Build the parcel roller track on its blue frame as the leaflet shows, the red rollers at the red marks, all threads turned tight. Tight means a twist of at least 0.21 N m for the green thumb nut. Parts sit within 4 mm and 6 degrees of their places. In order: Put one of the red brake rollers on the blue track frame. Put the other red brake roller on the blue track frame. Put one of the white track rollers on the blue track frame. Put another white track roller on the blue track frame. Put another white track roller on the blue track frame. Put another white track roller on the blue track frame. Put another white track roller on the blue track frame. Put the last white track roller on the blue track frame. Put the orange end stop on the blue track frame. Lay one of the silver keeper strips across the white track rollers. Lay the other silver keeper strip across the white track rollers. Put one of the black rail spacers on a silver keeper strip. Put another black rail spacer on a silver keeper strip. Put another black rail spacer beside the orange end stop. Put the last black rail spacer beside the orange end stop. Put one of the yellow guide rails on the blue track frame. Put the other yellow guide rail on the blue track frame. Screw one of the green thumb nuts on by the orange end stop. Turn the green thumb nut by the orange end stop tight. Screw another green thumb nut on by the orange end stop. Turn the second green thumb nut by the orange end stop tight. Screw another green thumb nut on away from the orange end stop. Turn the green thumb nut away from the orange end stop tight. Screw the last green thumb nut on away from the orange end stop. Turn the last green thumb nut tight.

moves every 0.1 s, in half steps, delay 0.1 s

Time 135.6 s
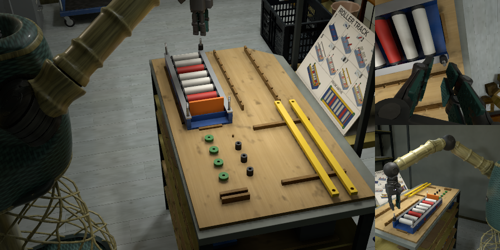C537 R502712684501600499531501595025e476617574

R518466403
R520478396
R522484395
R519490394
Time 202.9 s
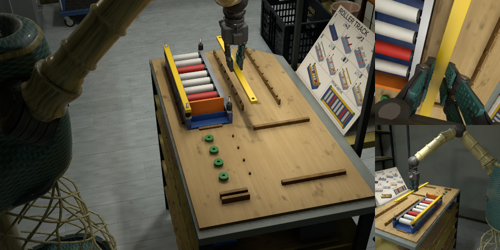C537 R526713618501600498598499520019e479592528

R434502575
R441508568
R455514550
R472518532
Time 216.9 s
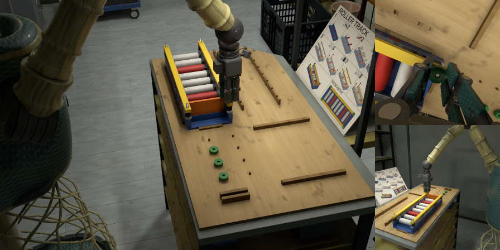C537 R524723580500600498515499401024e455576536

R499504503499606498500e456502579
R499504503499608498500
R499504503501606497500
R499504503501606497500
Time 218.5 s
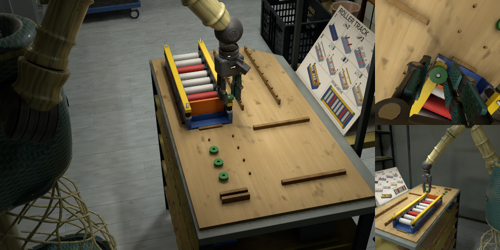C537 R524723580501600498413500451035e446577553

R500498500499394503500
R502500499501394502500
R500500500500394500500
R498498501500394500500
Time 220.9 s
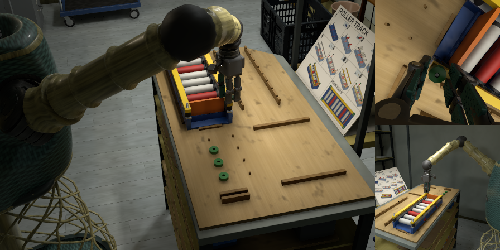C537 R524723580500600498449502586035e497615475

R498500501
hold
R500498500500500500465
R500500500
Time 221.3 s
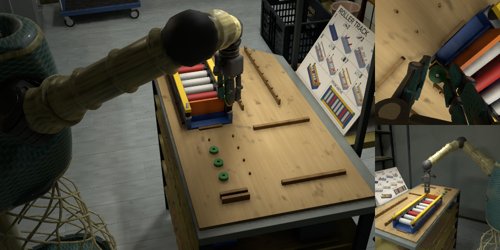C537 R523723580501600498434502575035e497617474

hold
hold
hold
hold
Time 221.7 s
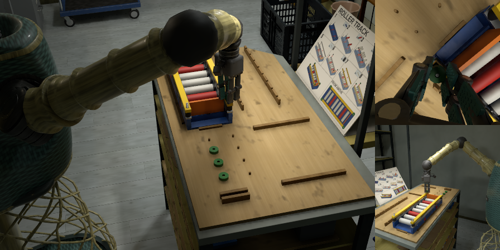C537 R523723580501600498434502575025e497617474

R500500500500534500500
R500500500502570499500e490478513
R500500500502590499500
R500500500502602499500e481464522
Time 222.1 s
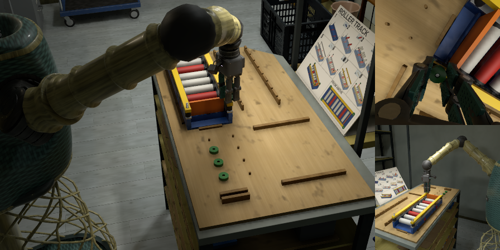C537 R523723580500600498471502596025e495612477

R499500503501606497500
R499500503501606497500e475456531
R499500503501606497500
R498500501501606497500
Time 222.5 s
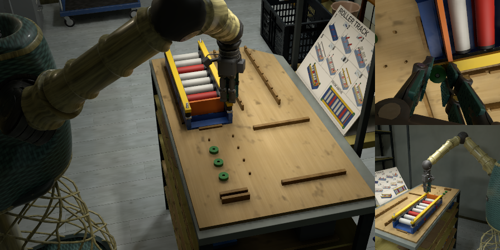C537 R524723580500600498539501592025e492606481

R498500501501606497500e467454543
R499500503501606497500
R499500503501606497500
R499500503501606497500
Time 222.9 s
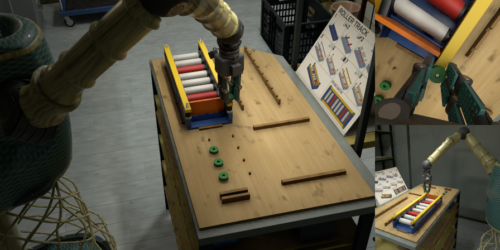C537 R524723580500600498596501527025e483593494

R499500503501606497500e457454562
R499500503501606497500
R499502503499606498500
R499502503499606498500e450462575
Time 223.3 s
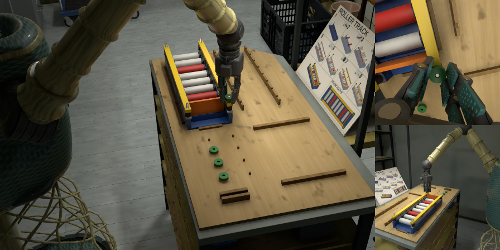C537 R524723580500600499591500459025e476586503

R499502503499606496500
R499502503499606496500
R499502503499606498500e450476581
R499502503499604498500
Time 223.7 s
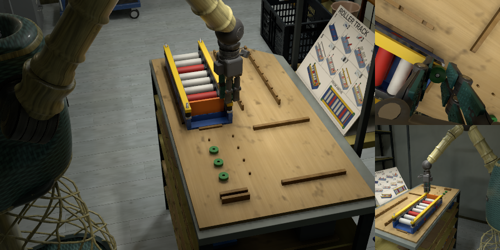C537 R524723580500600499524499403025e463578523

R499502503499604498500
R499502503499606498500e453492583
R499502503499606498500
R499502503499606498500
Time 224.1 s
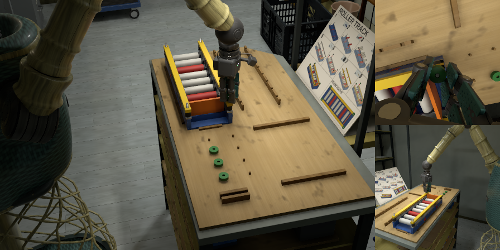C537 R524723580500600499457499410025e456576535

R499502503499606498500
R499504503499602498500e454510582
R499504503499590498500
R499504503499572498510
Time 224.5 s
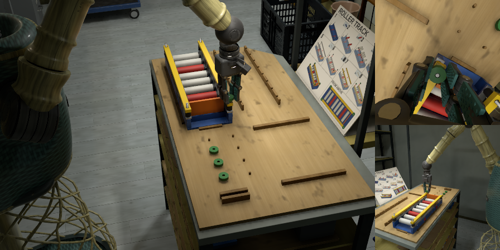C537 R524723580500600499404500473025e444577556

R499504503499542498500
hold
hold
R499498498499494498500
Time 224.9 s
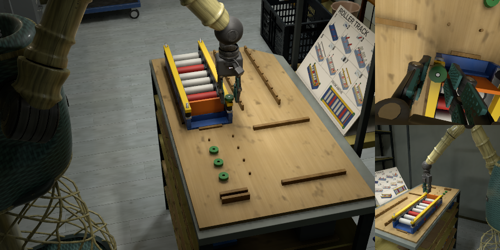C537 R524723581500600499400500491035e442579561

R500498500498466501500
R498498501498434501500e531488447
R499500498500412500500
R501500497501400502500
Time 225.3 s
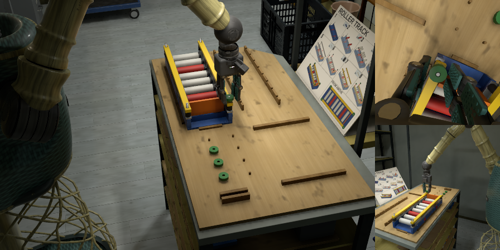C537 R523723580501600498413500451035e447576551

R500500500499394503500
R499500503498394501500
R499498503500396500500
R500498500500394500500e549508417
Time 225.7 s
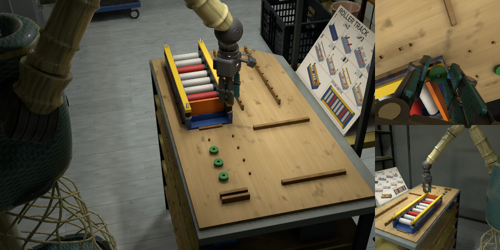C537 R523723581501600498474499403035e456576535

R499500498498394501500
R500500500498394501500
R499498503499396503500
R498498501499396503500e552528418
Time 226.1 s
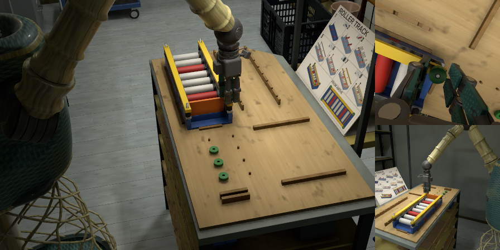C537 R523723581501600498551498414035e466579518

R499500498501394502500
R501500497500396500500
R500500500500396500500
R497500503498394501500
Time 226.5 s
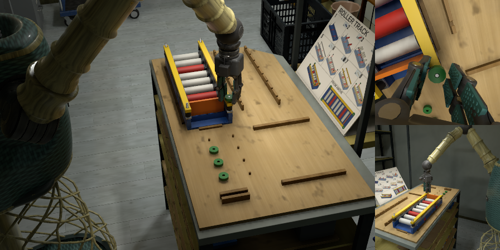C537 R524723580501600499597499476035e477587502

R500500500498394501500e546548435
R502500499498394501500
R500500500499394503500
R498498501499394503500
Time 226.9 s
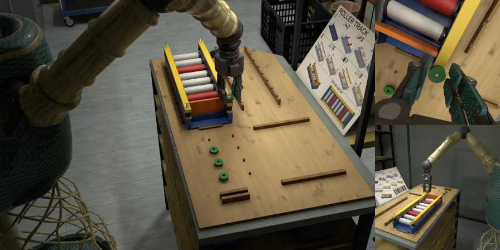C537 R524723580501600498585501553035e486597490

R498498501500396500500e534550450
R498500501500394500500
R500502500501394502500
R500502500499394503500e526548467
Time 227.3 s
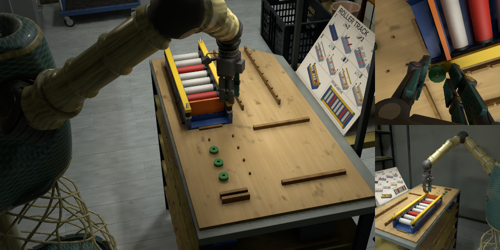C537 R524723580501600499522501598035e492607480

R500500500498394501500
R500498500500396500500
R498500501500410500500e517536478
R498500501500428500500
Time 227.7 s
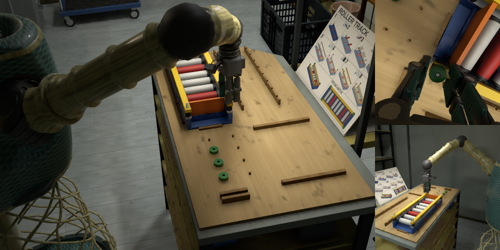C537 R524723580501600499449502586035e497616475

R498500501498458501500
hold
hold
R500500500500500500465
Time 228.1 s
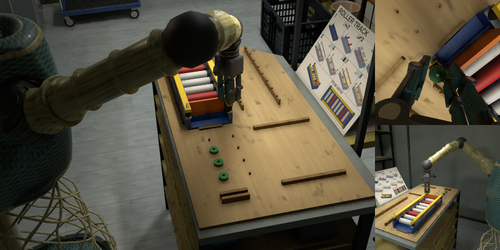C537 R523723580501600498434502575035e497617474

R500500500
hold
hold
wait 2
R500500500502534499500
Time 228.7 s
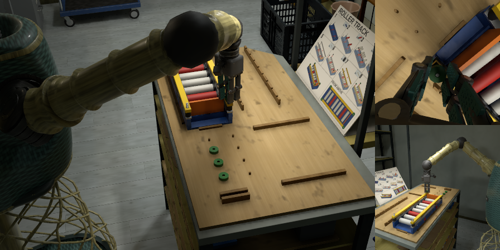C537 R524723580501600498434502575027e497618474

R500500500502570499500e491480510
R498500501502592499500
R498500501502600499500
R498500501502604499500e478460526
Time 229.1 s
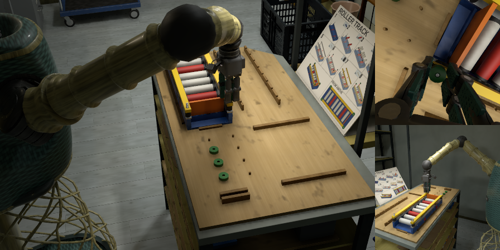C537 R524723580500600498481502598027e494611478

R498500501501606497500
R498500501501606497500e474456533
R499500503501606497500
R499500503501606497500
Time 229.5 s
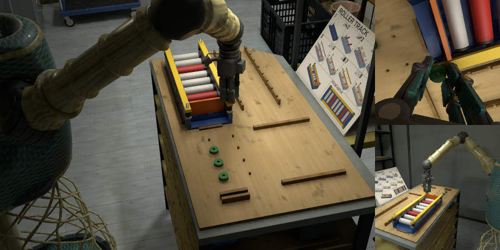C537 R524723580500600498548502588027e491604483

R499500503501606497500e464452546
R499500503501608497500
R499500503501606497500
R499500503499606496500e458452563
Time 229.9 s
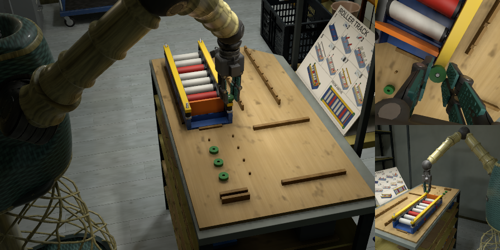C537 R524723580499600499599501517027e481592495

R499500503499606496500
R499502503499606498500
R499502503499606496500
R499502503499604496500
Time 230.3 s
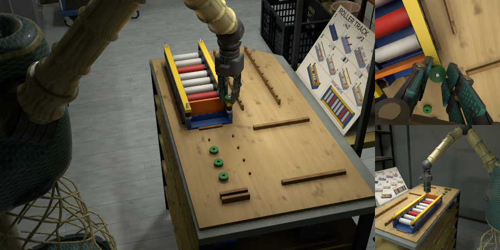C537 R524723580500600499581500441027e472583510

R499502503499606498500
R499502503499606498500e450474581
R499502503499604498500
R499502503499606498500
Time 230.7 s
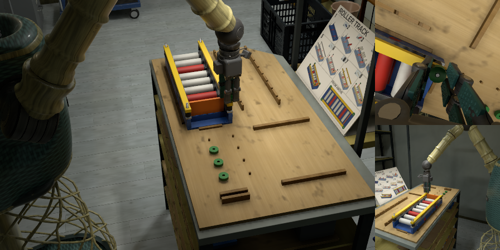C537 R524723580500600499515499401027e462577526

R499502503499606496500e451490583
R499502503499606496500
R499502503499606498500
R499502503499606498500
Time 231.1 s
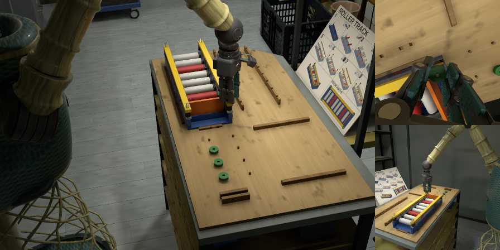C537 R524723580500600499440499420027e452576543

R499502503499602498500
R499502503499590498500
R499504503499572498510
R499502503499542498508
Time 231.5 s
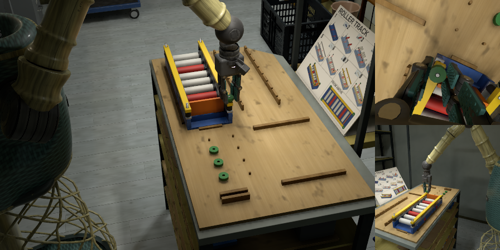C537 R524723580500600499402500479027e443578558

hold
hold
R499500498500494500500
R499500498500466500500e516494468
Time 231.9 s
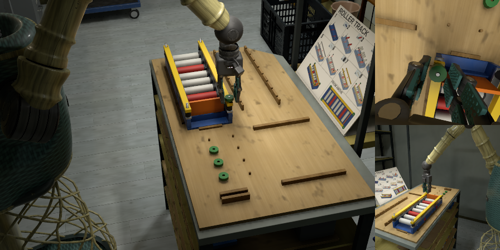C537 R523723581500600498400500491035e442578559

R500500500500434500500
R500500500500412500500
R500500500498400501500
R500498500498394501500e548494419
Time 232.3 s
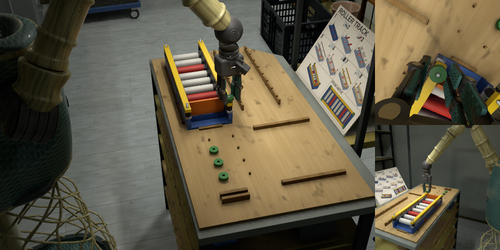C537 R524723580501600499418500442035e449576547

R500498500498394501500
R499500498501396502500
R498500501501394502500
R501498502498394501500
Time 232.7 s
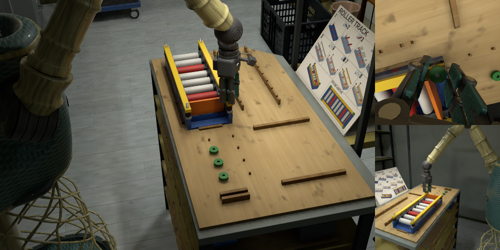C537 R523723580501600498474499403035e457576533

R500498500498394501500e549518421
R498500501498396501500
R499500498501396502500
R500500500501394502500
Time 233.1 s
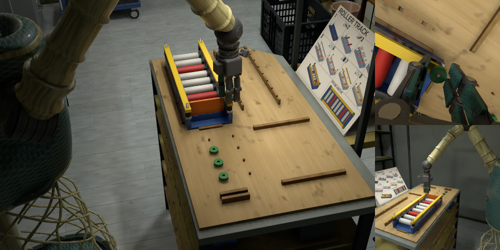C537 R523723580501600498559498420035e470581513

R500500500498394501500e550538423
R500500500498396501500
R498500501501396502500
R498498501501396502500
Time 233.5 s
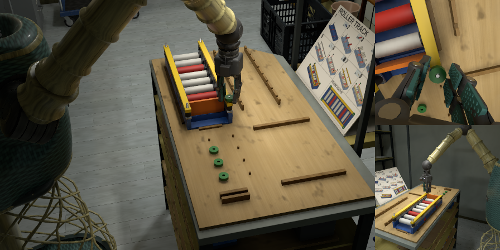C537 R524723580501600498599499486035e480590497

R500500500500394500500
R500500500498396501500e537550447
R498500501498394501500
R500500500500394500500
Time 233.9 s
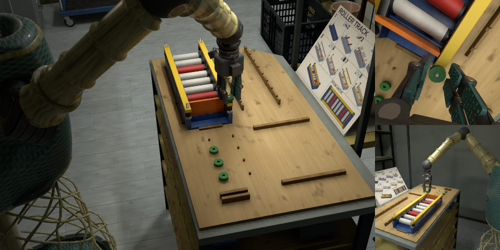C537 R523723580501600498579501561035e488601486

R500500500500394500500
R498500501498394501500e531548462
R498500501499394503500
R500500500499394503500
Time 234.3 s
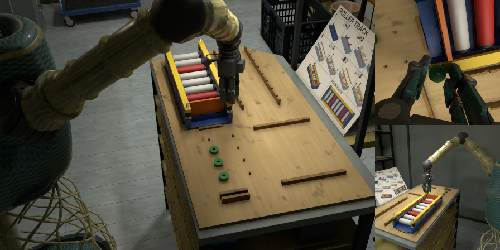C537 R523723580501600498512502599035e494610478

R500500500500396500500e520542475
R498500501500410500500
R498500501498428501500
R500500500500458500500
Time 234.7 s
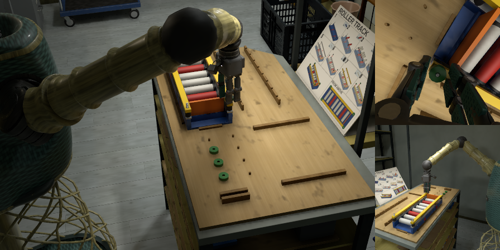C537 R523723580501600498444502583035e498617474

hold
hold
R498498501500500500465
hold
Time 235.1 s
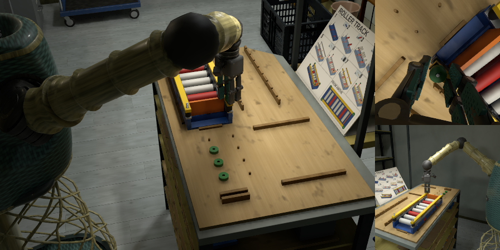C537 R524723580501600499434502575034e498618473

hold
R500500500
hold
hold
R500500500500534500500e496494506
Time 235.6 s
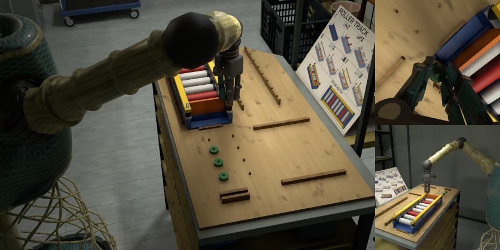C537 R523723580501600499434502575025e498618473

R500500500500570500500
R500500500500590500500
R501500502500600500500e483464524
R501500502502606499500
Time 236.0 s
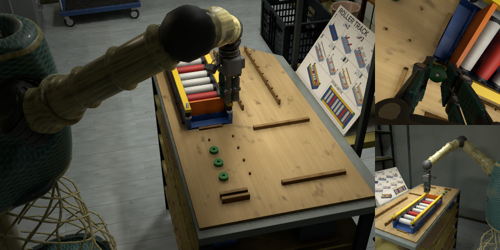C537 R523723580501600498471502596025e496614476

R500500500502608499500e477458528
R500500500501606497500
R499500503501606497500e473454536
R499500503501608497500
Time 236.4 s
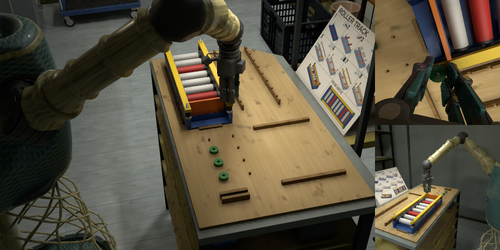C537 R524723580500600498557501582025e490602484

R499500503501608497500
R499500503501606497500e461452549
R499500503501604497500
R499500503499606498500
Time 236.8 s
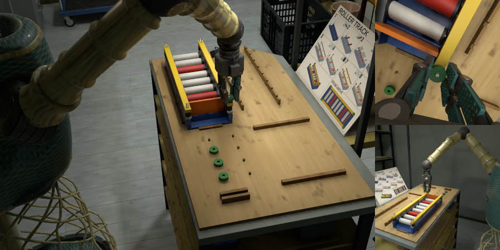C537 R524723580500600499599501516025e482593494

R499500503499608498500e455452567
R499502503499606496500
R499502503499606496500
R499502503499606498500e450464577
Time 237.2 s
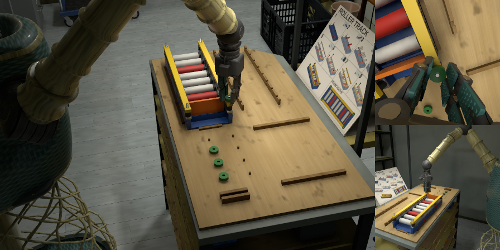C537 R524723580500600499580500441025e472583509

R499502503499606498500
R499502503499606498500
R499502503499608498500e449478584
R499502503499606498500
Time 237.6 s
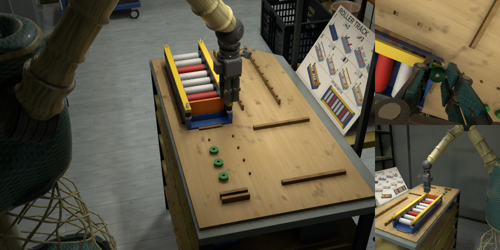C537 R524723580500600499514499401025e462578525

R499502503499604498500e452488581
R499502503499584498500
R499502503499562498500
R499502503499546498500
